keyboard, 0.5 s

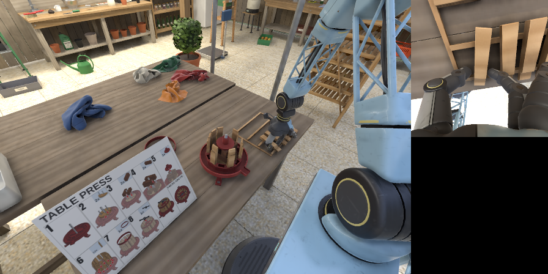R 372 714 687, 4 100 3, 82 -5 57, 36, tips 0 -31 176, 30 125 157, 0 29 178, -30 124 157. Camera 744, 1 70 72, 100 -2 0

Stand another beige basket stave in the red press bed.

> f1 x9 thumb 0 5 0 middle 0 -5 0
